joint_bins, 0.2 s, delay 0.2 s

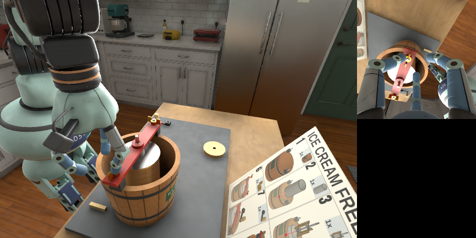R joints 34 21 96 5 57 153, 411 -276 247, 0 1 -100, -99 15 0, 49, tips 0 -34 147, 28 16 147, -27 15 147. Torso joints 291. Base. Camera 616 -480 499, -23 82 -53, 96 28 2

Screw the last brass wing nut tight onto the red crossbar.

128 129 127 129 129 125 87 128 128 128 128 128 128 128 128 128 128 128 128 128
